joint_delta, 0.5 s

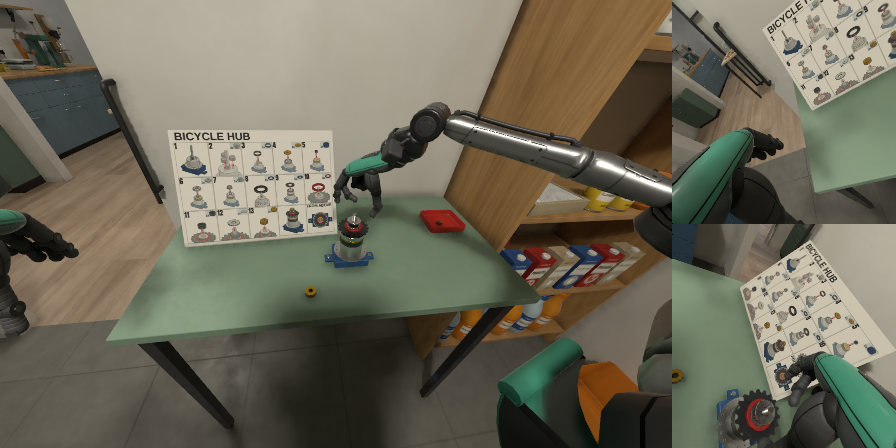R joints 122 76 -105 110 96 -58 3, 512 -271 170, 0 0 -100, 85 53 0, 59, tips 18 4 122, 17 97 124, 4 59 111, -10 40 66, -21 39 60. L joints 60 59 -30 132 59 -101 51, 451 213 195, 0 0 -100, -100 0 0, 96, tips 15 12 123, 21 -106 124, 4 -106 125, -13 -107 122, -28 -104 102. Torso joints 231. Base. Camera 144 -37 445, 71 -36 -61, -41 -91 6

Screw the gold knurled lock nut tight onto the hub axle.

R500500500500500500500537t497484501i506509500m502548515r500500500l501500500 B500500500
